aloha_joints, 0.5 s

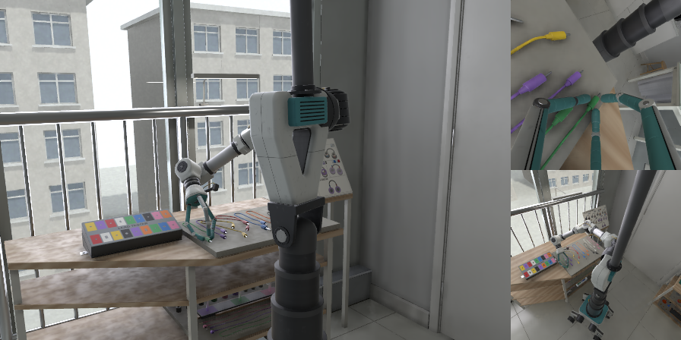R joints 84 27 -122 63 -41 86 104, 440 -78 39, -68 30 -67, 4 93 37, 21, tips 0 -18 200, 15 8 199, -15 8 199. Torso joints 345. Base. Camera -627 870 533, 65 -74 -18, -75 -66 -1
[1.469, 0.479, -2.135, 1.094, -0.710, 1.501, 1.809, 0.12, 0.000, -0.018, 0.200, 0.015, 0.008, 0.199, -0.015, 0.008, 0.199, 0.345, 0.000, 0.000, 0.000]

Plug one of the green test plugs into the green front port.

[1.464, 0.477, -2.135, 1.090, -0.711, 1.499, 1.806, 0.07, 0.000, -0.011, 0.200, 0.011, 0.006, 0.199, -0.011, 0.006, 0.199, 0.345, 0.000, 0.000, 0.000]
